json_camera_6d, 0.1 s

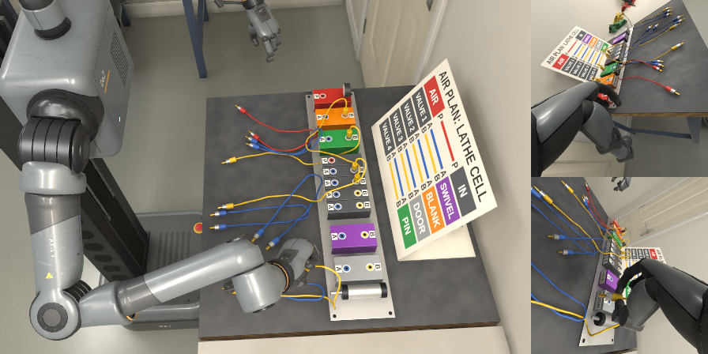R 92 198 1047, 48 47 74, 27 -88 39, 2, tips 16 31 108, 25 54 110, 6 45 63, -14 43 56. L -4 -376 1441, 5 53 85, -60 -67 45, 39, tips 17 -8 116, 27 -84 117, 6 -44 75, -13 -40 66. Base. Camera 1137, -5 -54 -84
{"right": {"position": [0.092, 0.198, 1.047], "rotation": [-0.833, -0.013, 0.553, 0.271, -0.881, 0.388], "gripper": 0.002, "thumb": [0.016, 0.031, 0.108], "index": [0.025, 0.054, 0.110], "middle": [0.006, 0.045, 0.063], "ring": [-0.014, 0.043, 0.056]}, "left": {"position": [-0.004, -0.376, 1.441], "rotation": [-0.801, 0.530, -0.278, -0.596, -0.665, 0.450], "gripper": 0.039, "thumb": [0.017, -0.008, 0.116], "index": [0.027, -0.084, 0.117], "middle": [0.006, -0.044, 0.075], "ring": [-0.013, -0.040, 0.066]}, "base": [0.000, 0.000, 0.000]}

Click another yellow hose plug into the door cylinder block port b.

{"right": {"position": [0.119, 0.184, 1.043], "rotation": [-0.740, 0.027, 0.672, 0.278, -0.898, 0.342], "gripper": 0.000, "thumb": [0.021, 0.054, 0.095], "index": [0.023, 0.033, 0.093], "middle": [0.006, 0.045, 0.063], "ring": [-0.013, 0.043, 0.056]}, "left": {"position": [-0.004, -0.376, 1.441], "rotation": [-0.801, 0.530, -0.279, -0.596, -0.665, 0.450], "gripper": 0.040, "thumb": [0.017, -0.008, 0.116], "index": [0.027, -0.085, 0.117], "middle": [0.006, -0.044, 0.075], "ring": [-0.013, -0.040, 0.066]}, "base": [0.000, 0.000, 0.000]}
